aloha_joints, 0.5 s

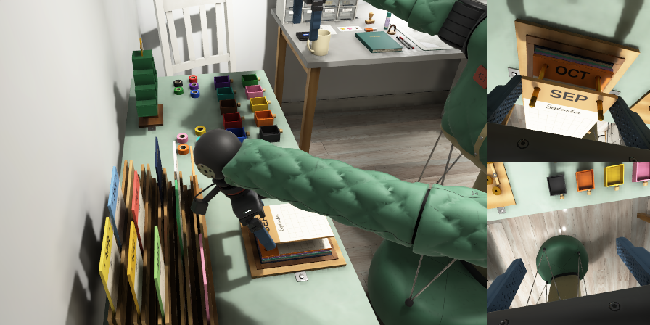R joints 107 52 -78 120 -68 106 -108, 608 -206 314, 0 0 -100, 0 -100 0, 110. L joints 96 36 -99 82 -68 103 -137, 824 201 65, -42 3 -91, -7 -100 0, 104. Torso joints 524. Camera 1006 752 684, -19 -76 -62, -97 24 1
[1.671, 0.623, -1.733, 1.439, -1.192, 1.794, -2.389, 0.95, 1.862, 0.909, -1.364, 2.089, -1.195, 1.849, -1.890, 1.00, 0.524]

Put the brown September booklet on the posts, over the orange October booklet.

[1.641, 0.622, -1.738, 1.439, -1.213, 1.770, -2.393, 0.91, 1.862, 0.909, -1.364, 2.089, -1.194, 1.849, -1.890, 1.00, 0.524]
